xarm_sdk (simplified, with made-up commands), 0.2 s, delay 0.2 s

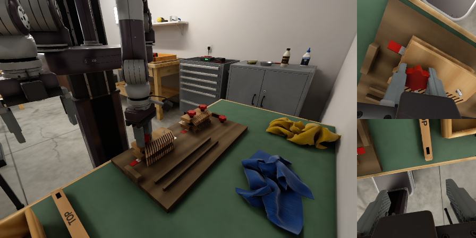R 300 -304 206, 1 0 -100, -1 -100 0, 94. L 374 -88 87, 0 0 -100, -30 96 0, 33. Base. Camera 755 -355 395, -58 68 -46, 76 64 -1
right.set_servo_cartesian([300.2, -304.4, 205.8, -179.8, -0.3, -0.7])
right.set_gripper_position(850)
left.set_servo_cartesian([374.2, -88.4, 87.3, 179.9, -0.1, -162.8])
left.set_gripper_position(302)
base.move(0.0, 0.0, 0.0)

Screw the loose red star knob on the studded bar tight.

right.set_servo_cartesian([300.2, -304.3, 205.8, -179.8, -0.3, -0.7])
left.set_servo_cartesian([373.8, -87.9, 87.5, 179.1, -0.1, -163.8])
left.set_gripper_position(510)
base.move(0.0, 0.1, 0.0)
